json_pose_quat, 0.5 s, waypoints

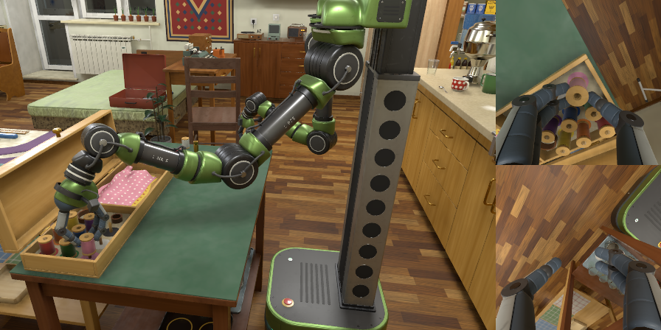R 399 -405 709, 0 0 -100, -67 74 -1, 50, tips 0 -34 146, 12 32 147, -12 33 147. L 642 596 847, 0 0 -100, 62 79 0, 22, tips 0 20 146, 12 -21 147, -12 -17 147. Base. Camera 172 1264 1371, 12 -90 -42, -99 -14 1
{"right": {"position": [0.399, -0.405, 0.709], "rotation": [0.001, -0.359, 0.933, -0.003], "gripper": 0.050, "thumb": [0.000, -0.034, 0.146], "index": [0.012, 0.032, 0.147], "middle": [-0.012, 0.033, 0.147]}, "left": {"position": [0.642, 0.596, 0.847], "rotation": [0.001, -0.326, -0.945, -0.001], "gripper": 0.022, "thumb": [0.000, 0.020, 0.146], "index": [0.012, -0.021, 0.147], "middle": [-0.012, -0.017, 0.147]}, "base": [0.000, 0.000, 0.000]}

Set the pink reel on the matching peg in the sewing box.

{"right": {"index": [0.012, 0.033, 0.147]}, "left": {"position": [0.642, 0.595, 0.830], "gripper": 0.007, "thumb": [0.000, 0.012, 0.144], "index": [0.012, -0.013, 0.144], "middle": [-0.012, -0.012, 0.145]}}
